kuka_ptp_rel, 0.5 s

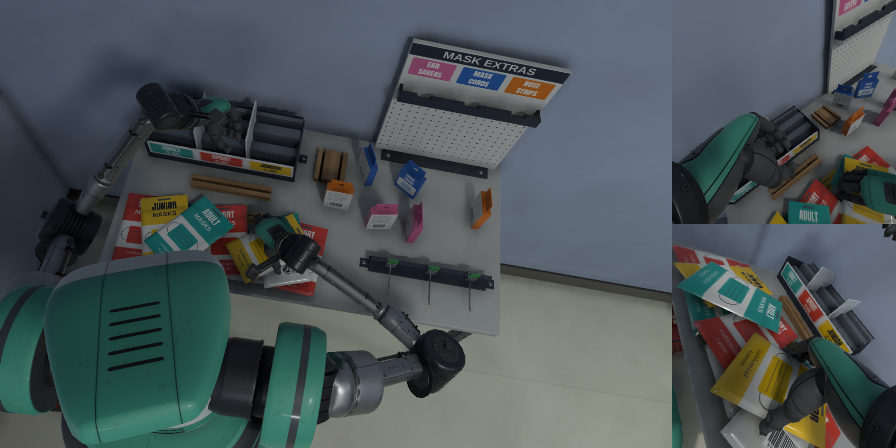R joints 39 61 -54 134 43 -58 31, 390 -98 834, -1 6 -100, 79 61 3, 96, tips 15 -16 122, 21 106 124, 4 105 125, -13 105 121, -28 101 104. L joints 64 13 -31 102 46 -101 42, 529 1 1060, -14 -32 -94, -97 25 7, 21, tips 15 -29 124, 21 -65 126, 4 -65 125, -12 -65 122, -27 -67 109. Torso joints 232. Base. Camera -65 -170 2043, 41 -7 -91, 12 -98 13

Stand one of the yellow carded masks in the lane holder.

R: PTP_REL {A1 0.08, A2 0.09, A3 0.10, A4 0.13, A5 0.12, A6 -0.06, A7 0.01}
R: GRIP(91.9)
L: PTP_REL {A1 4.43, A2 0.42, A3 0.32, A4 -4.18, A5 10.38, A6 0.76, A7 4.65}
L: GRIP(21.8)
SET_torso({t1 -0.9})
